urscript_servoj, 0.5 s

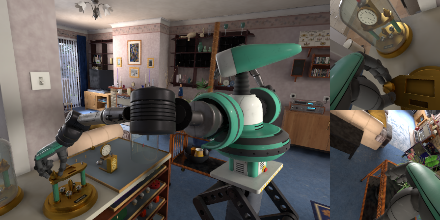R joints 108 79 -43 100 -92 113 -162, 379 -427 1282, 0 -1 -100, 100 -1 0, 96, tips 15 -12 123, 21 106 124, 4 106 125, -13 107 122, -28 104 102. L joints 46 111 -54 104 70 -53 64, 396 620 961, 0 -1 -100, -62 -78 1, 22, tips 17 -28 124, 23 -63 125, 6 -66 125, -10 -40 61, -21 -40 55. Torso joints 246. Base. Camera -278 738 1332, 71 -67 -22, -68 -73 4
servoj([1.8885, 1.3873, -0.7454, 1.7414, -1.6039, 1.9697, -2.8265]) # right
rq_move(0) # right
set_thumb([0.015, -0.012, 0.123]) # right
set_index([0.021, 0.106, 0.124]) # right
set_middle([0.004, 0.106, 0.125]) # right
set_ring([-0.013, 0.107, 0.122]) # right
set_little([-0.028, 0.104, 0.102]) # right
servoj([0.7982, 1.9453, -0.9376, 1.8178, 1.2168, -0.9194, 1.1153]) # left
rq_move(197) # left
set_thumb([0.017, -0.028, 0.124]) # left
set_index([0.023, -0.063, 0.125]) # left
set_middle([0.006, -0.066, 0.125]) # left
set_ring([-0.010, -0.040, 0.061]) # left
set_little([-0.021, -0.040, 0.055]) # left
set_torso([0.246])
set_base([0.000, 0.000, 0.0000])

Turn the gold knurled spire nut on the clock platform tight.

servoj([1.8891, 1.3891, -0.7442, 1.7432, -1.6018, 1.9704, -2.8259]) # right
servoj([0.7674, 1.9329, -0.9050, 1.8265, 1.1652, -0.9797, 1.2347]) # left
rq_move(240) # left
set_thumb([0.016, -0.041, 0.122]) # left
set_index([0.023, -0.058, 0.124]) # left
set_middle([0.006, -0.059, 0.123]) # left
set_ring([-0.010, -0.040, 0.063]) # left
set_little([-0.021, -0.040, 0.057]) # left
